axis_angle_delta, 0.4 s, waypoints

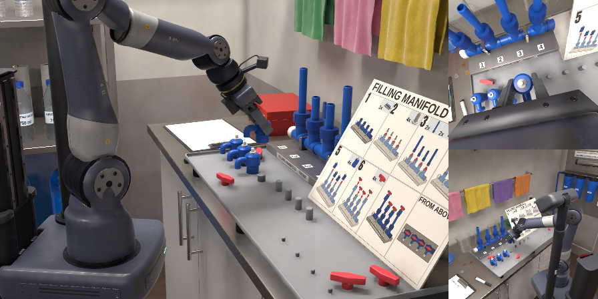R 387 256 182, 52 25 -82, 43 -90 0, 37. Base. Camera 473 -1126 580, -12 94 -31, 99 13 -1

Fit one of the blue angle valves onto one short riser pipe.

position: 7.9 9.6 8.5; rotation: 0.85 -0.46 0.26 0.1; gripper: 2.7
base: 0.0 0.0 0.0
